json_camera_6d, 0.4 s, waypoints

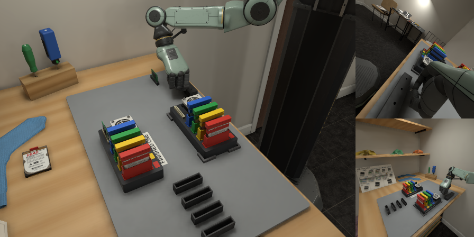R 5 -111 1072, 2 76 65, 43 58 -69, 0, tips 23 46 128, 25 63 130, 8 53 80, -13 50 72. Base. Camera 649, 0 -76 -65
{"arm": {"position": [0.005, -0.111, 1.072], "rotation": [0.901, -0.295, 0.318, 0.433, 0.581, -0.689], "gripper": 0.000, "thumb": [0.023, 0.046, 0.128], "index": [0.025, 0.063, 0.130], "middle": [0.008, 0.053, 0.080], "ring": [-0.013, 0.050, 0.072]}, "base": [0.000, 0.000, 0.000]}

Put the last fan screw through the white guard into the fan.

{"arm": {"position": [0.015, -0.119, 1.040], "rotation": [0.954, -0.289, -0.085, 0.133, 0.657, -0.742], "gripper": 0.000, "thumb": [0.022, 0.049, 0.127], "index": [0.025, 0.061, 0.129], "middle": [0.008, 0.053, 0.080], "ring": [-0.013, 0.049, 0.072]}, "base": [0.000, 0.000, 0.000]}
